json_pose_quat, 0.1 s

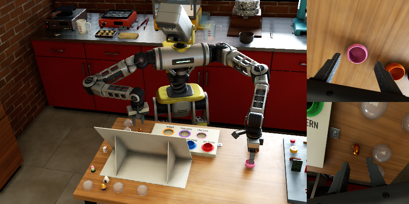R 236 -271 917, -20 -4 -98, 21 -98 0, 34. L 579 238 908, 0 0 -100, -97 26 0, 68. Base. Camera 1750 -257 2034, -83 4 -55, 9 99 -7
{"right": {"position": [0.236, -0.271, 0.917], "rotation": [0.010, 0.990, 0.103, -0.101], "gripper": 0.034}, "left": {"position": [0.579, 0.238, 0.908], "rotation": [0.002, 0.609, -0.793, -0.001], "gripper": 0.068}, "base": [0.000, 0.000, 0.000]}

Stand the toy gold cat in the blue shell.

{"right": {"position": [0.236, -0.271, 0.913], "rotation": [0.010, 0.990, 0.101, -0.102]}}
